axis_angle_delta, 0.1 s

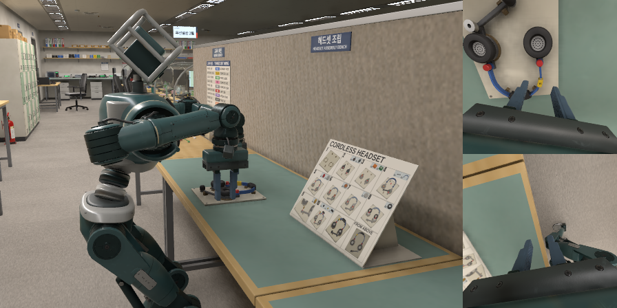R 197 -451 182, 0 0 -100, -100 -2 0, 30. L 436 160 87, 2 -1 -100, 30 95 0, 46. Base. Camera -121 -1472 517, 30 93 -21, 95 -31 0

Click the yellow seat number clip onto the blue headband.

right position: 0.0 0.0 0.0
left position: -2.7 0.1 3.8; rotation: 0.26 0.96 -0.09 0.1; gripper: 6.0
base: 0.0 0.0 0.0
